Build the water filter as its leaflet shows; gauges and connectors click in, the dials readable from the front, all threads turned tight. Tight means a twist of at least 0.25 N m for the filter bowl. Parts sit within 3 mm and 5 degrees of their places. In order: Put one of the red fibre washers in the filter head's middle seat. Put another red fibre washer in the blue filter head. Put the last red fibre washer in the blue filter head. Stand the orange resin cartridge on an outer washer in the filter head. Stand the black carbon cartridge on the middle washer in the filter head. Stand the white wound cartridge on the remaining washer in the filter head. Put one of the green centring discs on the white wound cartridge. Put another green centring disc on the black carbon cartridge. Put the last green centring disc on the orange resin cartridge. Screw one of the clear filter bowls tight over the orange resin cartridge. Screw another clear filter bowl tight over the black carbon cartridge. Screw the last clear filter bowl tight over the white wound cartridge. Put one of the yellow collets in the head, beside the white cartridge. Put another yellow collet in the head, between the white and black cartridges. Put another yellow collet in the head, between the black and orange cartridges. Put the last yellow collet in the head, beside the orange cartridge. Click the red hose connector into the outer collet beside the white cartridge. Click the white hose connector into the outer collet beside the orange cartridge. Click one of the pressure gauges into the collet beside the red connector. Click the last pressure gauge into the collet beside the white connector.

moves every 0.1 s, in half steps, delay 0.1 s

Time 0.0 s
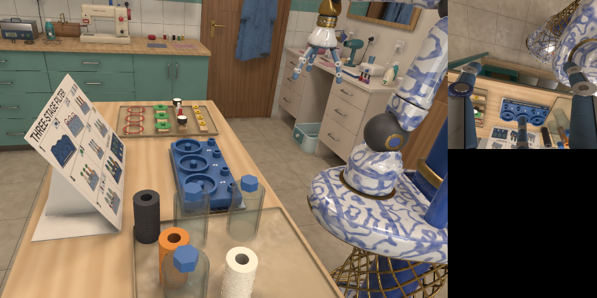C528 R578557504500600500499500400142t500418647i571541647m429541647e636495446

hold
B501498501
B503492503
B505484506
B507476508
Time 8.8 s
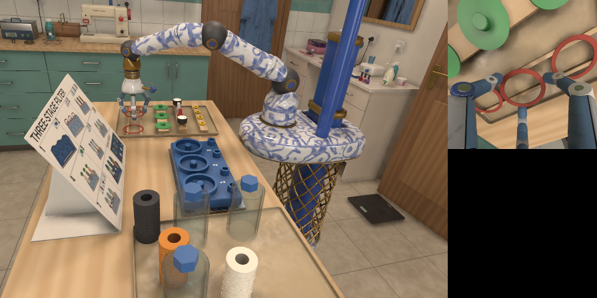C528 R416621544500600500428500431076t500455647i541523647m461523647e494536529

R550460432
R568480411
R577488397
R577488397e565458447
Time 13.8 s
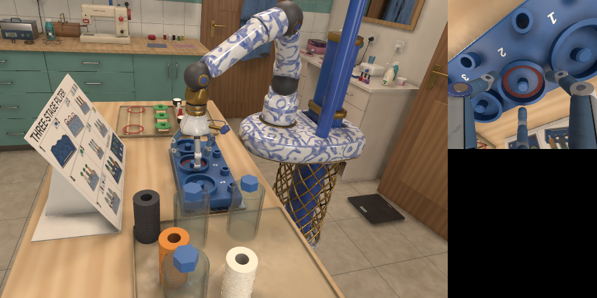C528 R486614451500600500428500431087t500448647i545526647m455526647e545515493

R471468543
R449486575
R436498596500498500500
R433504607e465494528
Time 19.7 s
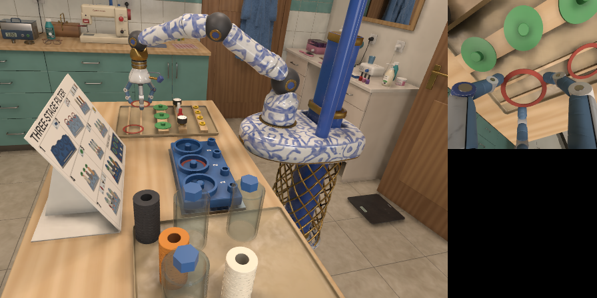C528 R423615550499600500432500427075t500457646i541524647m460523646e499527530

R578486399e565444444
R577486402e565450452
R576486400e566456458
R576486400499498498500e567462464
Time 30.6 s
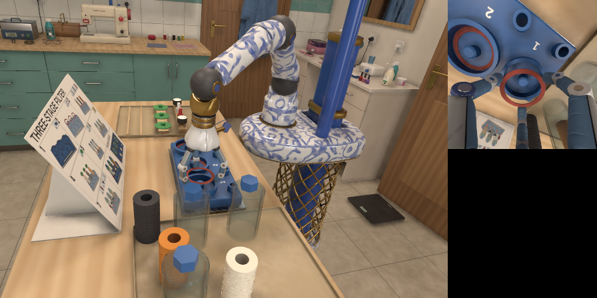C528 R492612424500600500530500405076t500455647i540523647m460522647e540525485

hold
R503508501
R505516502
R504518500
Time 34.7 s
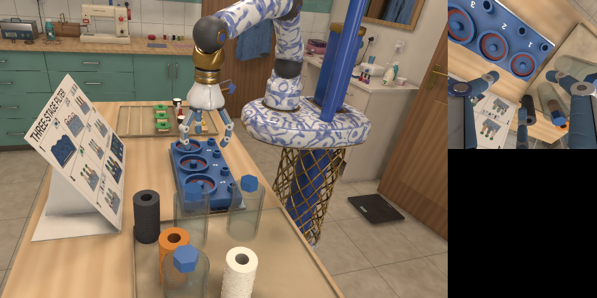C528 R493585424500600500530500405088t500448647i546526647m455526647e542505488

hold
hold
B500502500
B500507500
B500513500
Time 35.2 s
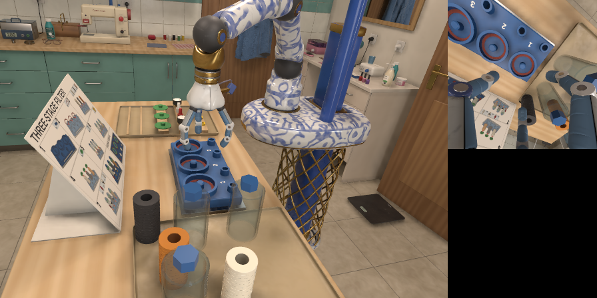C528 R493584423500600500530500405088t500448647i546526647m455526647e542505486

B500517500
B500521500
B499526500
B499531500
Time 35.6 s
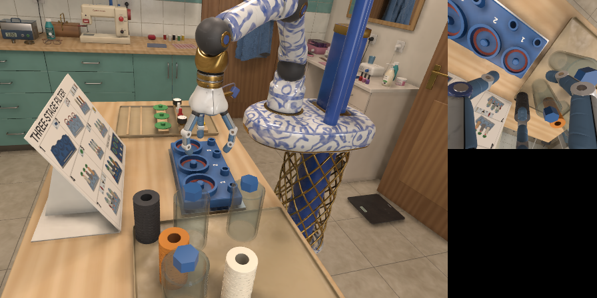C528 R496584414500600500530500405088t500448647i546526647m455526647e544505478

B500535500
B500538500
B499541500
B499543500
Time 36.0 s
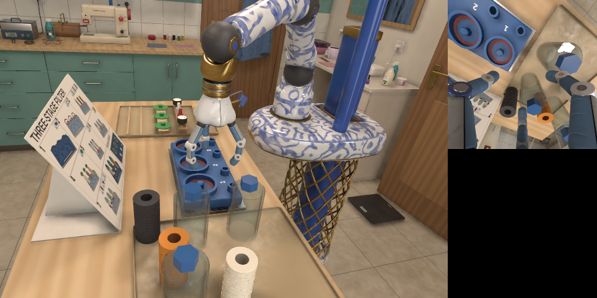C528 R501585399500600500530500405088t500448647i546526647m455526647e549505462

B500545500
R498500501 B500547499
B499549499
B499549500
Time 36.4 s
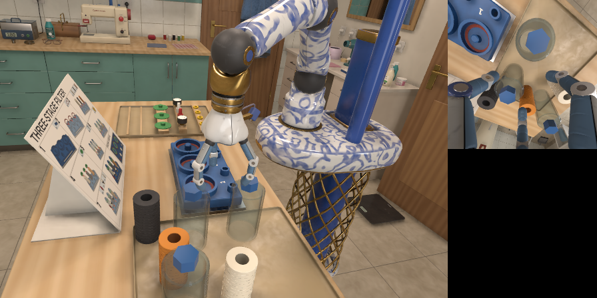C528 R506585380500600500530500405088t500448647i546526647m455526647e555505443

B499549500
B499549500
B499547500
B500547500
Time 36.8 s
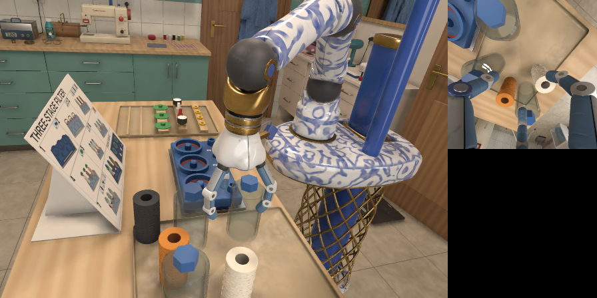C528 R512585359500600500530500405088t500448647i546526647m455526647e561505423

B500544500
B499542500
B499538500
B499536500
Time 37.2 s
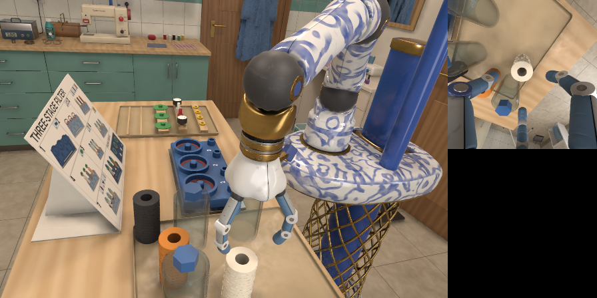C528 R517584342500600500530500405088t500448647i546526647m455526647e566505406

B500532500
B500528500
B500523500
B499519500
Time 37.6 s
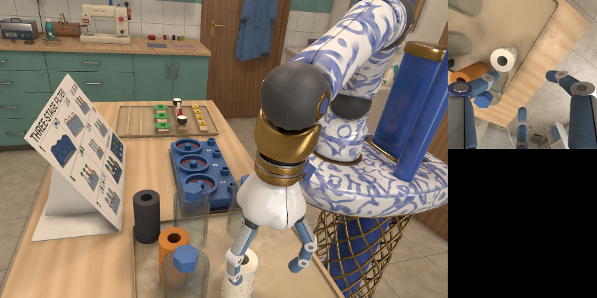C528 R521585330500600500530500405088t500448647i546526647m455526647e569505394

B500515500
B500510500
hold
hold
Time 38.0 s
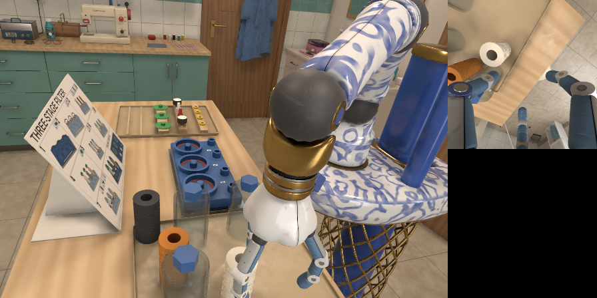C528 R522585326500600500530500405088t500448647i546526647m455526647e571505390

hold
hold
hold
hold
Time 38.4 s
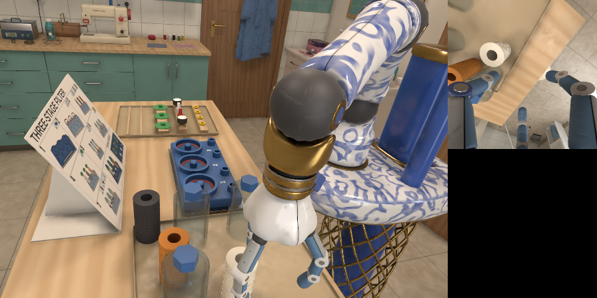C528 R522585326500600500530500405088t500448647i546526647m455526647e571505390

R483500514t500501500i499500500m501499500
R464500531t500505500i496498500m504497500
R439500551
R421498565t500505500i496498500m504498500
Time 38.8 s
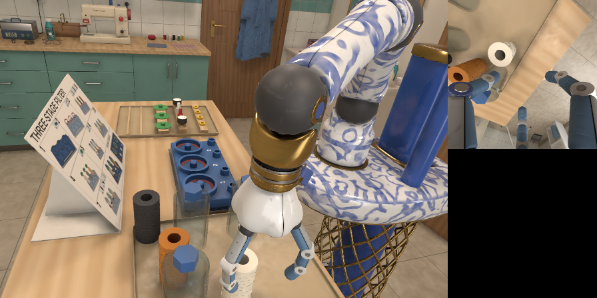C528 R515585332500600500530500405081t500452647i543525647m458524647e567504392

R410500573t500504500i496498500m504498500
R407500575t500501500i499499500m502499500
R408502574t500504499i495497499m505497499
R412506572t500502500i498499500m501499500
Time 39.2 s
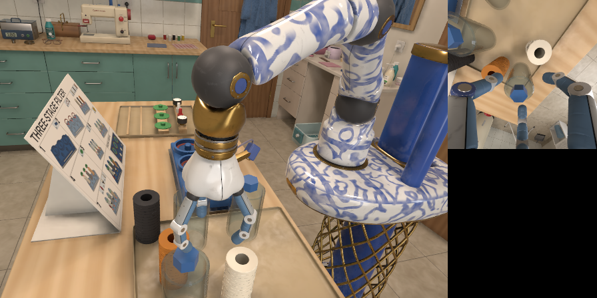C528 R495585348500600500530500405074t500455647i540523647m461522647e557504398

R435524556t500503500i496498500m504498500
R459542533t500499500i500500501m499501500e477518499
R483548514t500499500i501500500
R496542505i501500500
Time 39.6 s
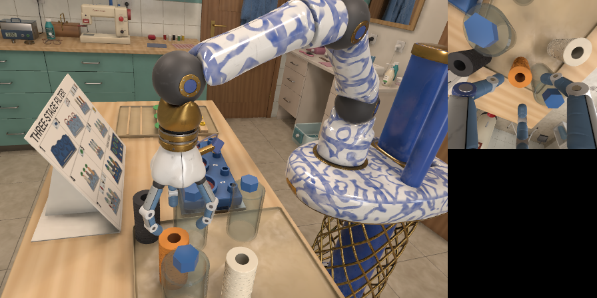C528 R485592356500600500530500405071t500456647i538522647m463522646e551508399

R501526502500498500500
hold
R499500498
hold
R500500500
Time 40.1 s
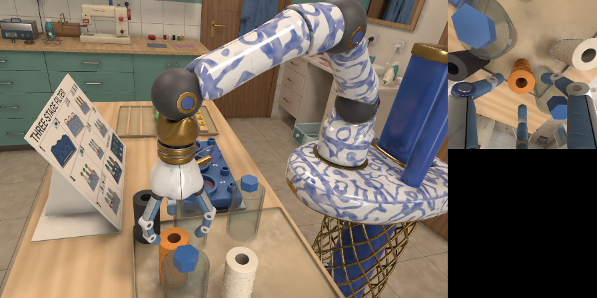C528 R485596357500600500531500405072t500456647i538522647m462522646e551509399

R498510501
R497522499
R497532499
R498538501
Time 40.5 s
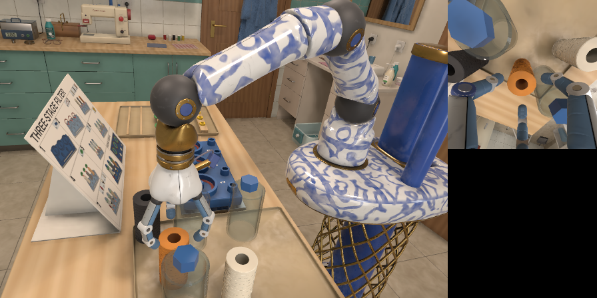C528 R485600356500600500531500405072t500456647i538522647m462522646e550510398

R498538501
R500532500
R500518500
hold
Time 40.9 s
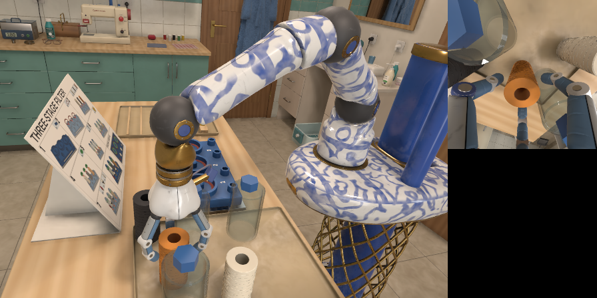C528 R485607356500600500531500405072t500456647i538522647m462522646e548513397

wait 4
R502500499
hold
hold
hold
Rt500506500i495497500m505497500
Rt500511500i490495500m509494500
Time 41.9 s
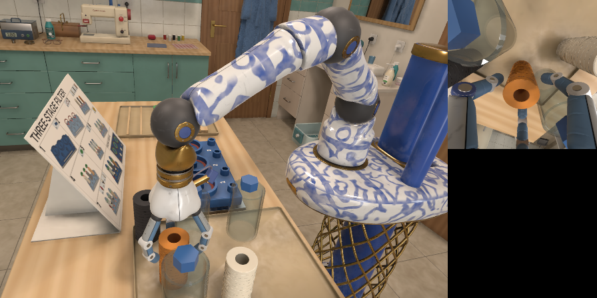C528 R485607356500600500531500405072t500456647i538522647m462522646e548513397

Rt500512500i489494500m510494500
Rt500502500i497499500m502499500
Rt500504498i495497498m505497498
Rt500508496i489494495m511494496
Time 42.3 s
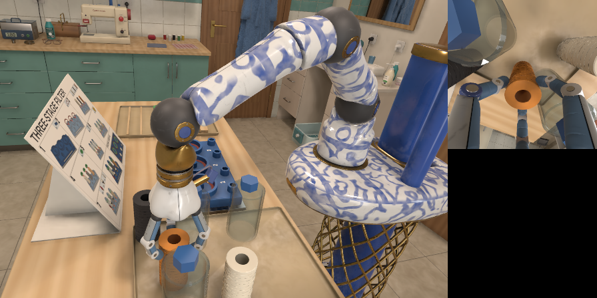C528 R485607356500600500531500405054t500465647i530517647m469517646e548513397

Rt500515495i482490493m518490494
hold
R500488500t500513497i484491495m516491495
R500470500
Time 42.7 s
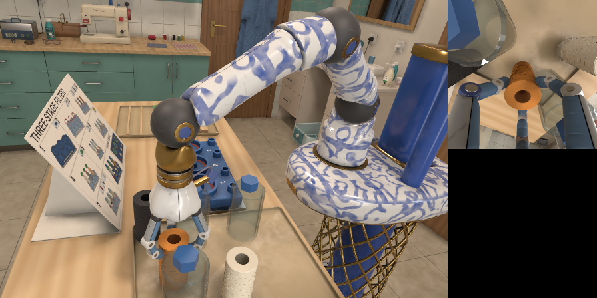C528 R485606356500600500531500405048t500468646i528516646m472516646e548512397

R501442502
R501410502
R500388509e518468517
R499378523
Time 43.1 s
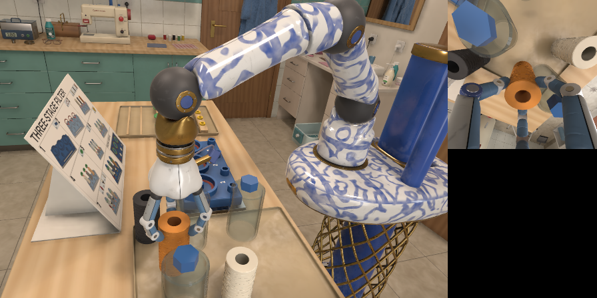C528 R485589357500600500531500405048t500468646i528516646m472517646e551507400

R498380542
R496386561
R497410583
R496446607
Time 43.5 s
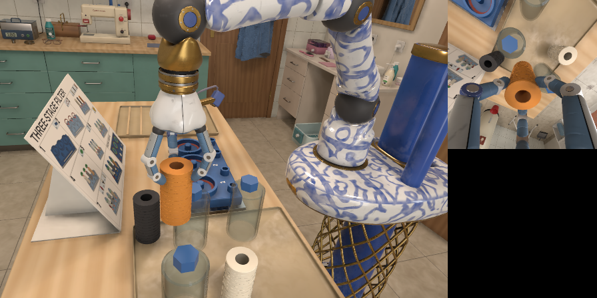C528 R484566369500600499531499405048t500468646i528516646m472517646e555497409

R493476622
R494492628
R495508625e517470545
R495520625
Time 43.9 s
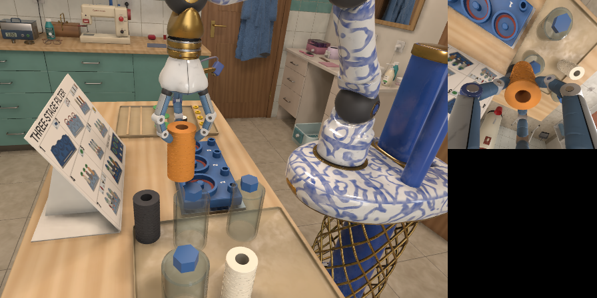C528 R483564396500600499531499405048t500468646i528516646m472517646e560488422

R494528624i483492494m516490494
R494530624
R494532624
R495532625
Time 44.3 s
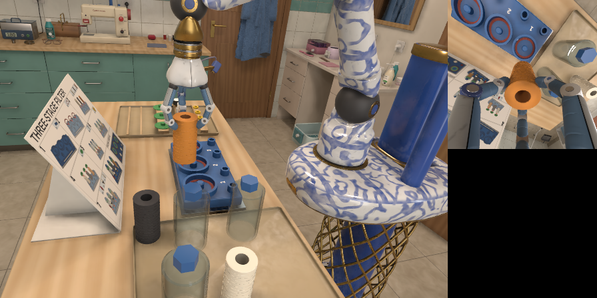C528 R482571422500600499531499405048t500468646i527516646m471516646e560485431

R494532624
R495530621
R494532624e476508527
R494532624e471512527
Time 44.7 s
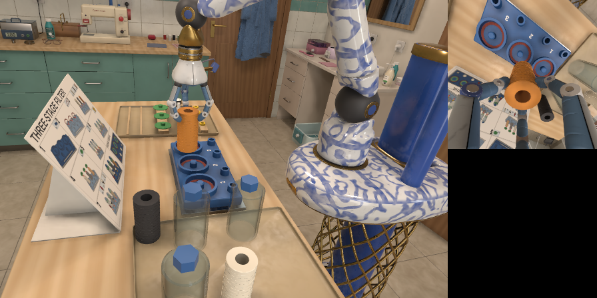C528 R480579449500600499531499405048t500468646i527516646m471516646e555486438

R494530619e469514530
R495530614e465516532
R496532590
R497536554
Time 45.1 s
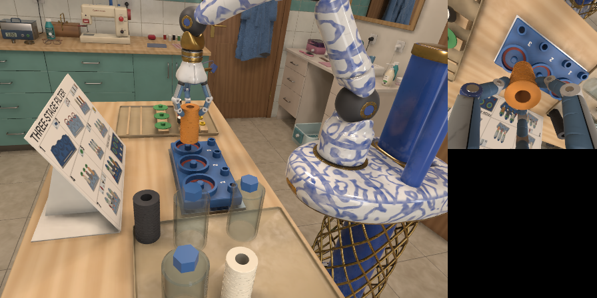C528 R479586473500600499531499405048t500468646i527516646m471516646e548490444

R500528525
R500512509
hold
hold
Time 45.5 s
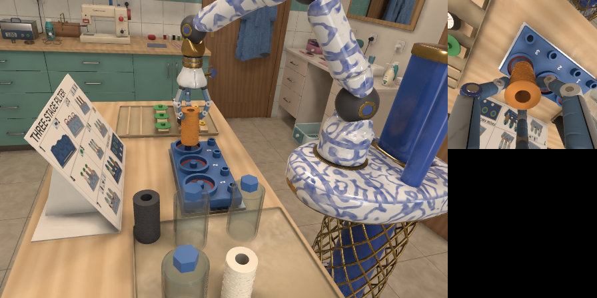C528 R479590476500600500531500405048t500468646i527516646m471516646e546491446

R495506503
R491514505
R491522505
R496526502i484492494m517491493
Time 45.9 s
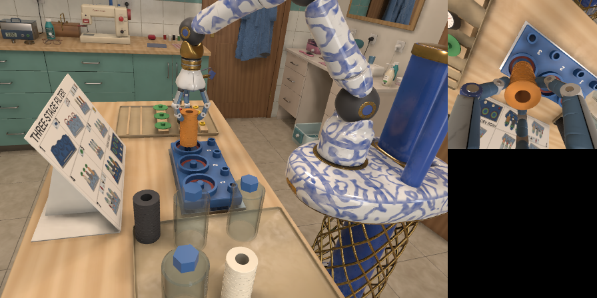C528 R478593477500600500531500405048t500468646i527516646m471516646e544493446

R500526500
R500518500
R500510500
hold
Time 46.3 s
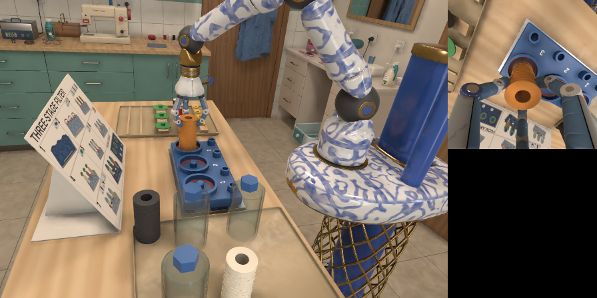C528 R478597477500600500531500405048t500468646i527516646m472516646e542494446

hold
R500500500t500509498i488494496m513493496
Rt500503499i496498499m505498499
Rt500499500i501500500m499500500
Rt500499500i501501500m499501500
Rt500498500i501501500m498501500
Rt500498500i501501500m498501500
Rt500494500i505503500m495502500
Rt500491500i508505500m493504500
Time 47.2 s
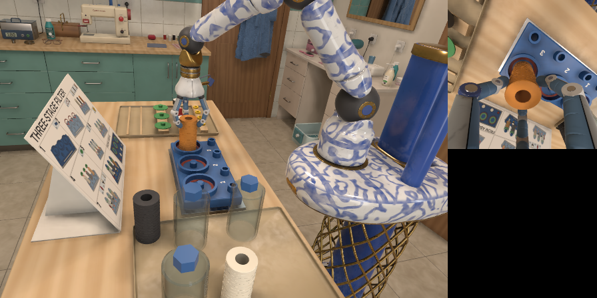C528 R478598477500600500531500405055t500465646i530518647m469518646e542494446

Ri507504500
hold
hold
hold
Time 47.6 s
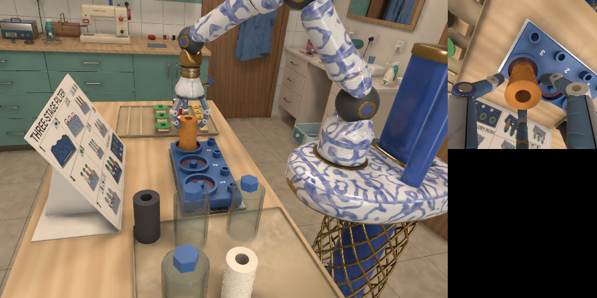C528 R478598477500600500531500405070t500457646i538522646m463522646e542494446

R500496500
R500480500
R501460497
R501448488500504500500
R496448472500508500500
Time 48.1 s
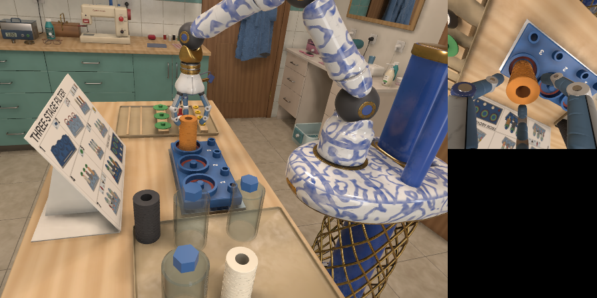C528 R478592477500600500531500405071t500457646i538522646m463522646e545492446

R492470439500510500500
R486492407500512500500
R485504388500514500500e502506449
R484508381499516498500
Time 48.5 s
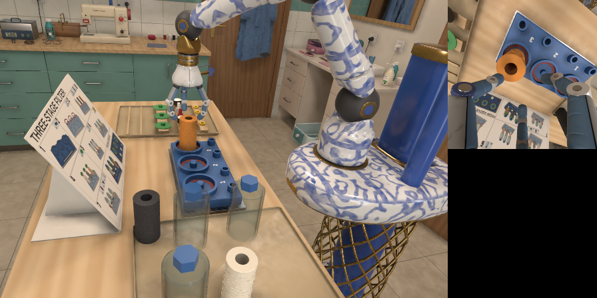C528 R476587462499600500523500403071t500457646i538522646m462522646e548491438

R484508381500518500500
R485508383500518500500
R487508382498518501500
R485508383498518501500
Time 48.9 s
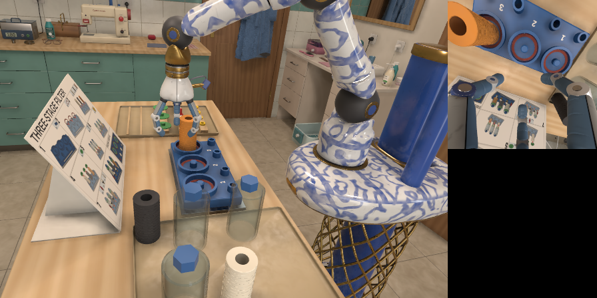C528 R472588436500600501510501400071t500457646i538522646m463522646e547494428

R483508380498520501500e492528443
R484510381498518501500
R486508381500516500500
R486508385500516500500
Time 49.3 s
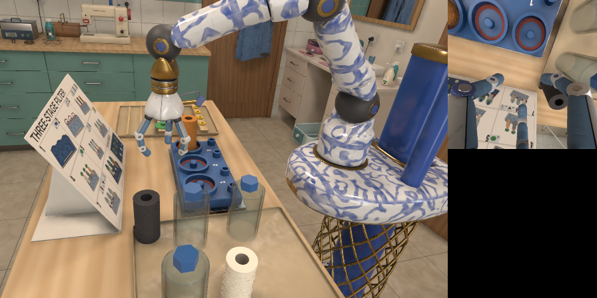C528 R469590410500600501496501400071t500457646i538522646m462522646e545501416

R486510389498514501500
R487512400498512501500
R490520431498508501500
R493528461498506501500
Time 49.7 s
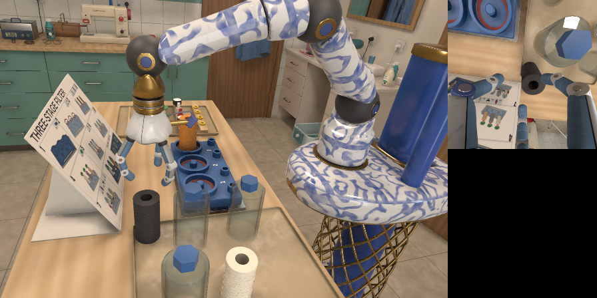C528 R466593388500600501486501401071t500457646i538522646m462522646e541510407

R497520486
hold
hold
hold
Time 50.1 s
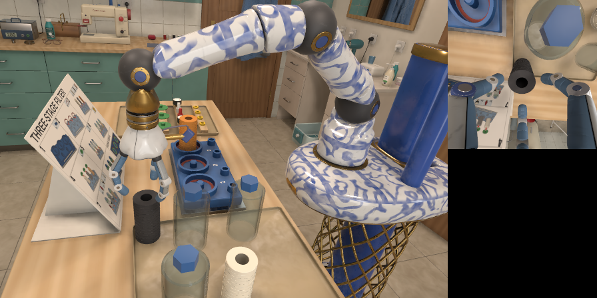C528 R465596385500600500484500401071t500457646i538522646m462522646e541511406

R498524501500506500500
R498546501500510500500e495518487
R498552501e495520487
R500540500
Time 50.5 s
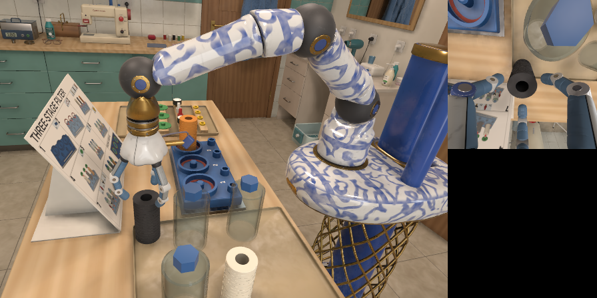C528 R465602385500600501479501402071t500457646i538522646m462522646e539514405

R501522502
R500506500
hold
hold
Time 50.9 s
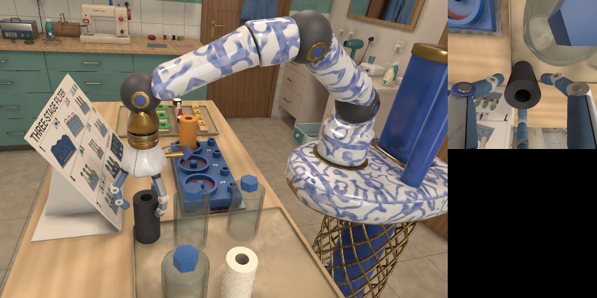C528 R465607385500600500479500402071t500457646i538522646m462522646e539515404

Rt500502500i498499500m502499500
Rt500508500i493496500m507496500
Rt500512500i490494500m510494500
Rt500505500i496498500m504498500
Rt500504499i494497499m506497499
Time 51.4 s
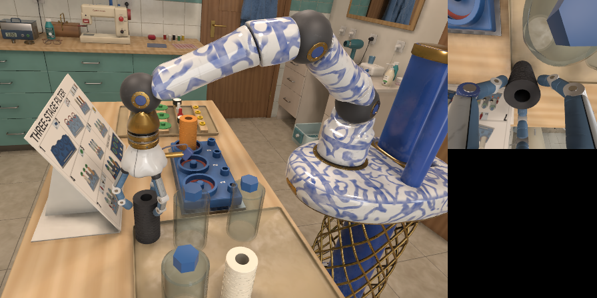C528 R465607385500600500479500402053t500466646i530518647m470518646e539515404

Rt500508498i488493497m511493497
Rt500514496i482490494m518490494
hold
R501496502i485491494m515491494
R501482502
